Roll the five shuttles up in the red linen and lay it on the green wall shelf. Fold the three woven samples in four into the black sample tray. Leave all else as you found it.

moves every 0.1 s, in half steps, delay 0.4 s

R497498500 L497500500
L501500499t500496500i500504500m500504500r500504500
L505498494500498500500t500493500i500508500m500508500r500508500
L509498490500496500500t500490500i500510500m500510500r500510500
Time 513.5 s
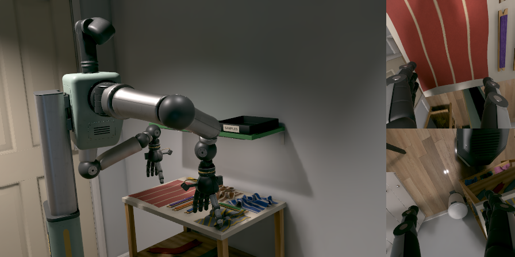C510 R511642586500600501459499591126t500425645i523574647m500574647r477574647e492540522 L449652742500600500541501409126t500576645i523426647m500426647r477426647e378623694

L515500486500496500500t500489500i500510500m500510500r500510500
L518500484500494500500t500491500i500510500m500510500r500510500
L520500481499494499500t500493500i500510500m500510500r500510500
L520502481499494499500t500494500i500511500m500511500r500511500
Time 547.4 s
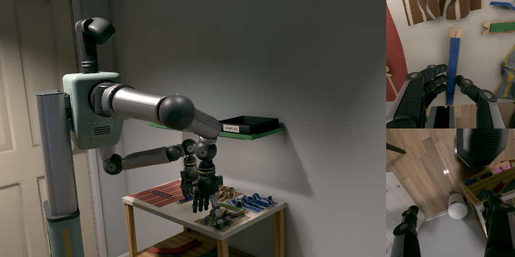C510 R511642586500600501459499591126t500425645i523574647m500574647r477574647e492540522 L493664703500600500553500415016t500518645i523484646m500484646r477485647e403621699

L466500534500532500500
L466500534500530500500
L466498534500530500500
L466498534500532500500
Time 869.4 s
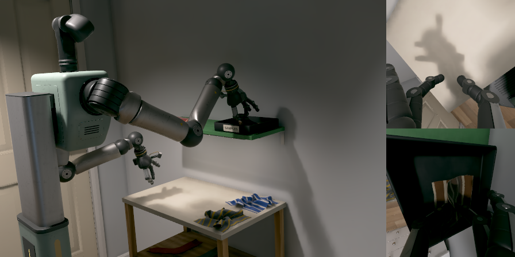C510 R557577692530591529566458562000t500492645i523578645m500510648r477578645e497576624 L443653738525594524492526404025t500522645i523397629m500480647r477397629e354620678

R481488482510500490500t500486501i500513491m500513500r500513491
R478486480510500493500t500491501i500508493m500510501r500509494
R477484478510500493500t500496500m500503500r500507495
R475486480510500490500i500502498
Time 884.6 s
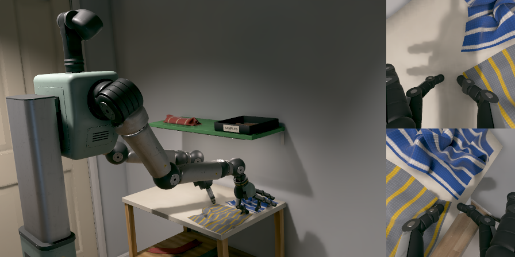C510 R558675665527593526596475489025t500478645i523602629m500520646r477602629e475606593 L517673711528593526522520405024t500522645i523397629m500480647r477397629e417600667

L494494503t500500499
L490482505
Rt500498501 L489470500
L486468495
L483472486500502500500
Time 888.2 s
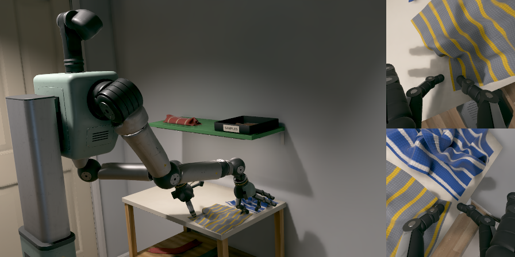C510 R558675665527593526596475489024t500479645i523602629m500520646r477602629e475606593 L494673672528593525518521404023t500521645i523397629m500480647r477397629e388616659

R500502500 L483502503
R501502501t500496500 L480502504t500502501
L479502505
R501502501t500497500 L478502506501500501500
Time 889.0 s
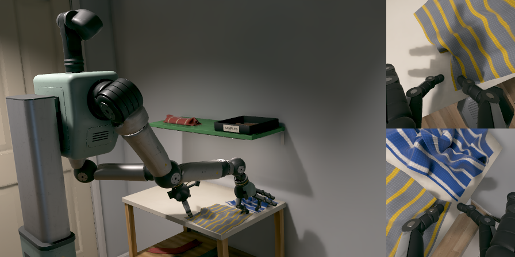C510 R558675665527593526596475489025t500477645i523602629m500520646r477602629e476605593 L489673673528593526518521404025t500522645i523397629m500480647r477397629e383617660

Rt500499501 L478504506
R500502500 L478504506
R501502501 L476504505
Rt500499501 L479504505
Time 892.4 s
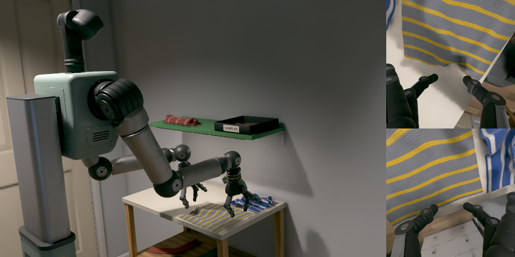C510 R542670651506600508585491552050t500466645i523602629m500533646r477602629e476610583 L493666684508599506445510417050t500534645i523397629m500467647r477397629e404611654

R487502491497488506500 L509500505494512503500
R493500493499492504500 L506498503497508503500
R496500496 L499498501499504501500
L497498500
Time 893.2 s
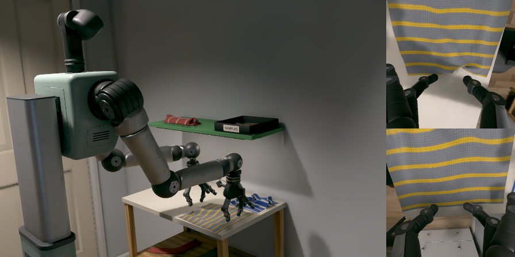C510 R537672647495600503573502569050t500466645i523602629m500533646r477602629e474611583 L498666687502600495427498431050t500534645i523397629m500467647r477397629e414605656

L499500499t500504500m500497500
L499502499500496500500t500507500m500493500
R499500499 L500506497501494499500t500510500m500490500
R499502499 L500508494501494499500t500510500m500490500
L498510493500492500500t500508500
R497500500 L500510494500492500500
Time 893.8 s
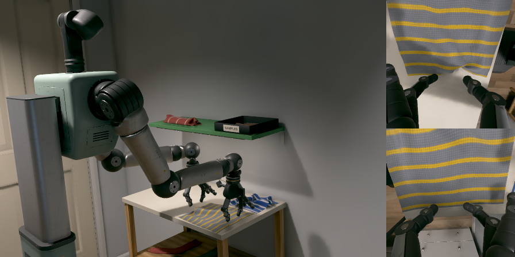C510 R537672647495600503573502568050t500466645i523602629m500533646r477602629e475611583 L498667687502600495428498431052t500536645i523397629m500466647r477397629e414605656

R496502499 L500510494501492499500
L498510496501492499500
R497502500 L498512496
L500512497
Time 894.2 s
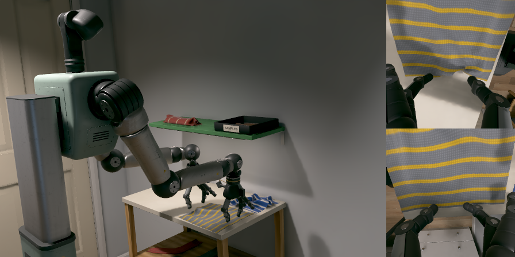C510 R537673647495600503573502568050t500466645i523602629m500533646r477602629e475611583 L498669686503600495432498427072t500545645i523397629m500456647r477397629e414606656

R499500499 L500512497
R499500499 L499510499
L497508497e506492511
L497504497
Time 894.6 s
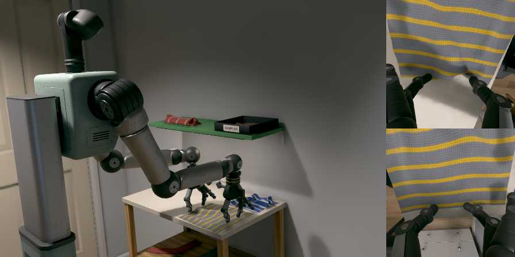C510 R536673647495600503573502568050t500466645i523602629m500533646r477602629e475611583 L499672685503600496435499424075t500547645i523397629m500455647r477397629e413606657

hold
L497500500
hold
hold
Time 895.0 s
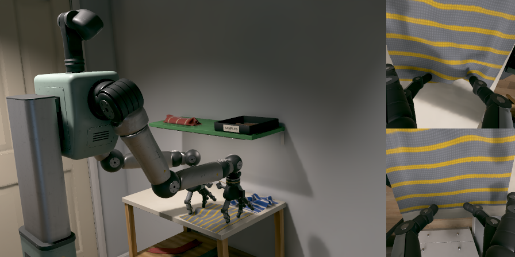C510 R536674647495600503573502568050t500466645i523602629m500533646r477602629e475610583 L499674685503600496435499424075t500547645i523397629m500455647r477397629e413605658

L499502499
Lm500499500
L496504499
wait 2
L497502500t500504500m500495501
R497498500 L496502502500502500500t500509499m500490500
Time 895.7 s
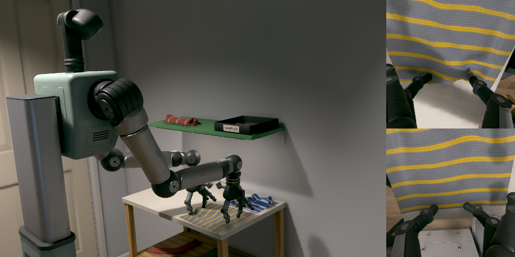C510 R536674647495600503573502568050t500466645i523602629m500533646r477602629e475610583 L499674685504600497435500424074t500547645i523397629m500455646r477397629e413605658

Lt500513499m500485500
L496502502499502501500t500513499m500481499
L497502503499502501500t500516499m500480498
L497502503t500511500m500482497
L497500503500502500500t500508500m500487498
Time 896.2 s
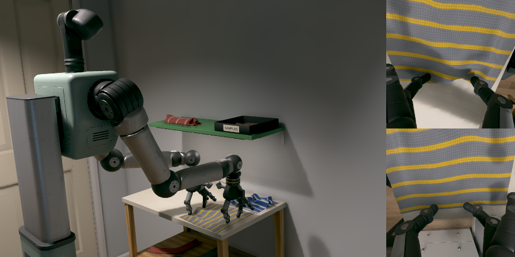C510 R536674647495600503573502568050t500466645i523602629m500533646r477602629e475610583 L499674685504600497434500425088t500553645i523397629m500448647r477397629e413606658

L496500502500504500500t500505500m500500501
Lm500507502
L496500502500502500500m500509502
Lt500493501m500508503r500501500
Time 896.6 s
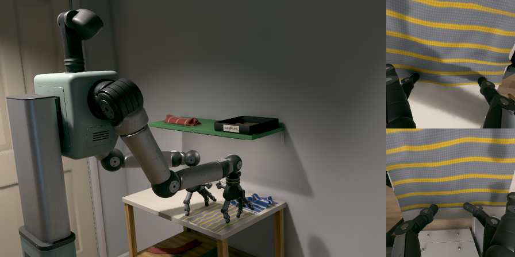C510 R536674647495600503573502568050t500466645i523602629m500533646r477602629e474610583 L499675686504600496433500426124t500567645i523397629m500426644r477397629e413605659

L496500502500502500500t500486502i500503502m500515504r500503503
L496500502500504500500t500481503i500506505m500524505r500506505
L496502502t500480502i500506505m500530504r500506505
L496504502500502500500t500486501i500506505m500522503r500508506
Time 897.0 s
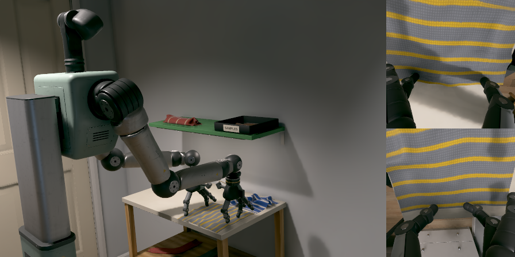C510 R536674647495600503573502568050t500466645i523602629m500533646r477602629e474610583 L498675686503600496432499427121t500569644i523397629m500431646r477398630e413605659

Lt500494500i500506505m500511501r500506504
Lt500500499i500507505m500501499r500503502
L494508497497502503500t500502499i500507505m500497499
Lt500501498i500503502m500497498
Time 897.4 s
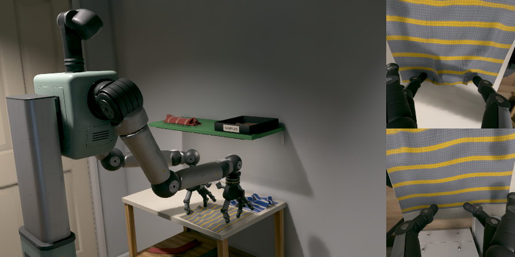C510 R536674647495600503573502568050t500466645i523602629m500533646r477602629e474610583 L498674687504600497430501428083t500551647i523404634m500450650r477407637e413605659

Lt500499499m500499499r500495496
Lt500498499i500497498m500499499r500493495
Lt500491499i500497497m500510499r500492494
L494502500497504503500t500483498m500523498r500493495
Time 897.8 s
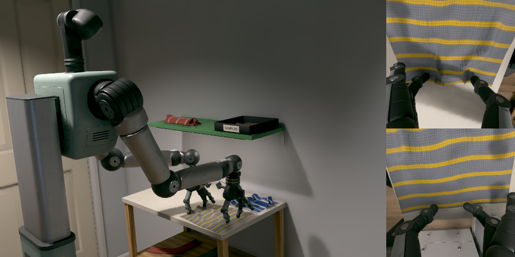C510 R536674647495600503573502568050t500466645i523602629m500533646r477602629e475610583 L498674687504600497430501429084t500551646i523411640m500449649r477414642e413605659

L494502503497508503500t500477497i500501501m500534496r500496497
L496500502497510503500t500478496i500507504m500531494r500498499
L496498504497512503500t500480496i500507504m500521495r500500499
L499494507497514503500t500486498i500505503m500508498r500501500
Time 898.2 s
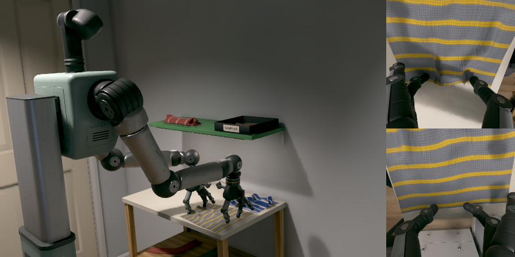C510 R536674647495600503573502568050t500466645i523602629m500533646r477602629e475610583 L498674688504600496429500430070t500543645i523409638m500455647r477411640e413605659

L499494507497514503500t500491501i500505503m500500502r500502501
L500496508497514503500t500496502i500506503m500496503r500507504
L499496510497514503500t500510503i500486490m500489504r500487491
L499496510497514503500t500514502i500484489m500487503r500487491
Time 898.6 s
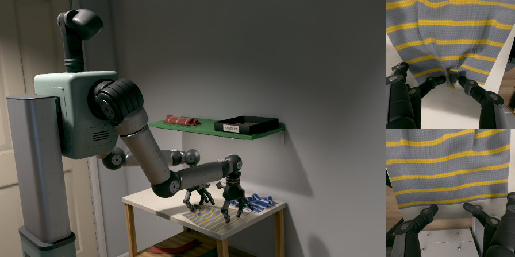C510 R536674647495600503573502568050t500466645i523602629m500533646r477602629e474610583 L498674689501600494423497436017t500520641i523415642m500486641r477411640e415603661

L500498506499510501500t500516502i500485490m500486502
Lt500515501i500491493m500487501r500493494
L497498500t500514500i500494495m500486500
L497498500t500513500m500483500
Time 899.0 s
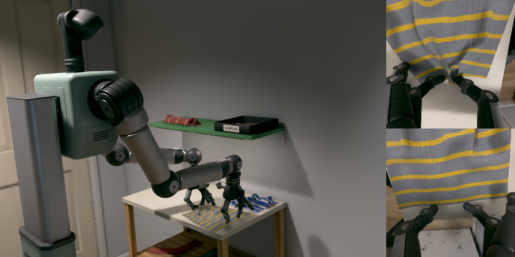C510 R536674647495600503573502568050t500466645i523602629m500533646r477602629e474610583 L498674691498600492417494445030t500523644i523407637m500476646r477404635e418600664

L499498499t500511500m500482500
Lt500508500m500485500
Lm500489500
hold
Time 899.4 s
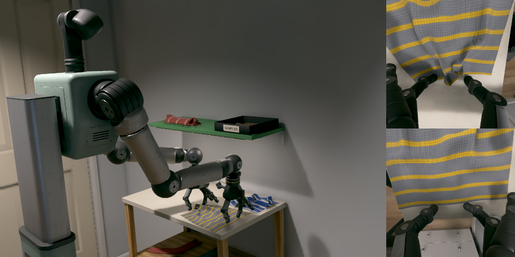C510 R536674647495600503573502568050t500466645i523602629m500533646r477602629e474610583 L498674691498600492416494447060t500539645i523398630m500462646r477399631e419599664

Lm500498500
Lm500501500
Lm500502500
Lm500503500
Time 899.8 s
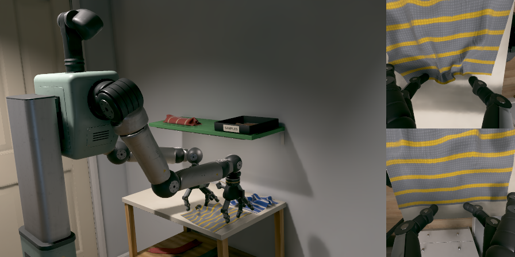C510 R536674647495600503573502568050t500466645i523602629m500533646r477602629e474610583 L498674691498600492416494447082t500547645i523398629m500447646r477399631e419599664

Lm500505500
Lm500506500
Lm500506501
Lm500505501
Lm500504501
Lm500504500
Lm500503500
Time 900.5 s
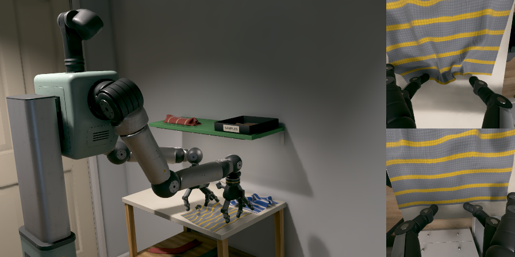C510 R536674647495600503573502568050t500466645i523602629m500533646r477602629e474610583 L498674691498600492416494447078t500547645i523398629m500451646r477399631e419599664

hold
L497500500500502500500
L497500500500506500500
L500502500500506500500
L503502503500506500500m500501501
L503502503m500500501
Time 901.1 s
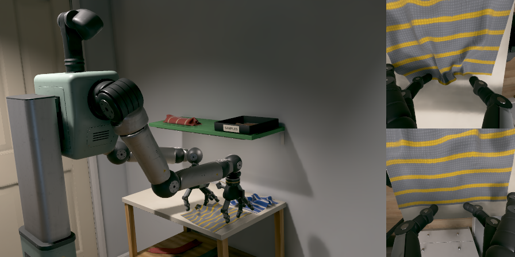C510 R536674647495600503573502568050t500466645i523602629m500533646r477602629e474610583 L498674691498600492416494447075t500547645i523398629m500455646r477399631e419599664

L503502506500502500500m500498501
L504502507m500496501
L507502510m500494501
L509502511m500494501
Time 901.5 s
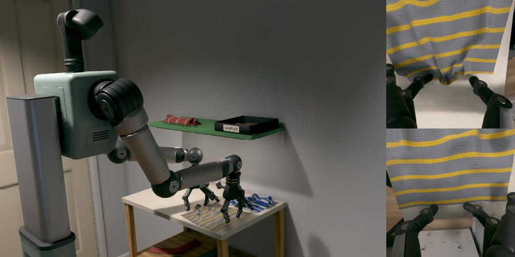C510 R536674647495600503573502568050t500466645i523602629m500533646r477602629e474610583 L499674692498600493413495450071t500547645i523398629m500458646r477399631e420598665

L510502512m500493501
L510502515m500492500
L510502515m500492500
L510502515m500493500
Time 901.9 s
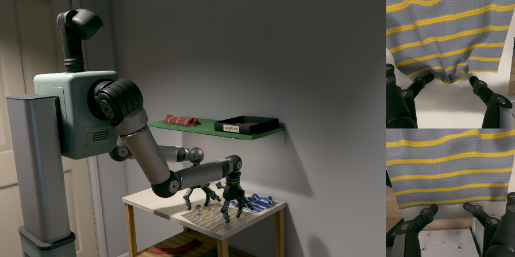C510 R536674647495600503573502568050t500466645i523602629m500533646r477602629e474610583 L501674694499600493413495451071t500547645i523398629m500459647r477399631e422596668

L509502511m500494500
L504502507
L500502503
hold
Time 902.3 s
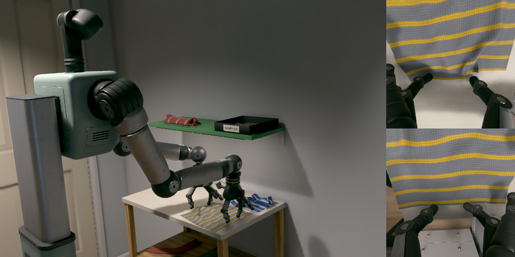C510 R536674647495600503573502568050t500466645i523602629m500533646r477602629e474610583 L504674697499600493413495451075t500547645i523398629m500455646r477399631e426590671

hold
Lm500497501
Lm500499501
L494498497t500496500m500504500
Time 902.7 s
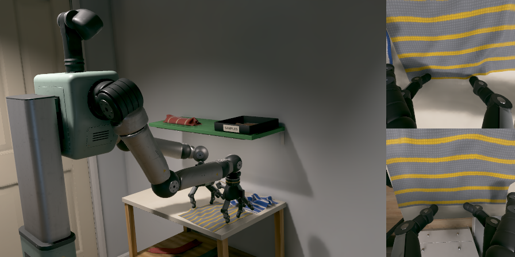C510 R536674647495600503573502568050t500466645i523602629m500533646r477602629e474610583 L506674699499600493413496451077t500547645i523398629m500453646r477399631e428587672

R497498500 L494494497t500493500m500508500
R496498502500502500500 L496488499t500490500m500512500
R494498500 L496480499t500498500m500503500
R494498500500502500500 L494482497t500493499i500502502m500511499r500500499
R494498500500502500500 L493488496501496499500t500499500i500499500m500502500r500498498
R494498500500502500500 L493492493501494499500t500495500m500505500
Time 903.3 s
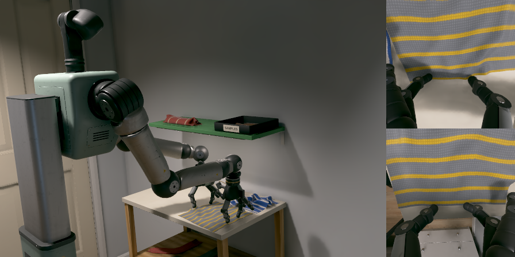C510 R536674648495600503573502568050t500466645i523602629m500533646r477602629e474610583 L506673699498600493413495451065t500542645i523398629m500460647r477399631e428588672

R494498500500502500500 L493494490500492500500t500495500i500501500m500507500r500497497
R496498502500504500500 L494494489501490499500t500487498i500503503m500520496r500500499
L492496488501490499500t500499500i500499499m500499500r500497497
R497498500500502500500 L490496488501492499500t500501501i500496496m500494501
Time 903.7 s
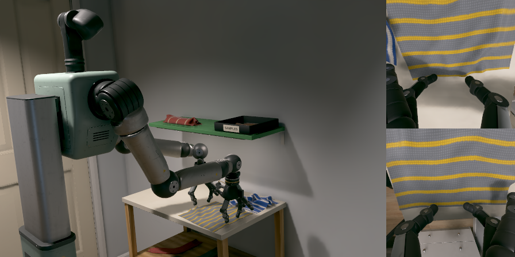C510 R535674648495600503574502567050t500466645i523602629m500533646r477602629e474611583 L505671698499600493414496449055t500538645i523397629m500465646r477401632e425591670

R496498499500502500500 L491496486501492499500t500504501i500497497r500496496
R496500499 L491496486501492499500r500496496
R497500500 L491498486501490499500
R497502500 L491500486501492499500r500493494
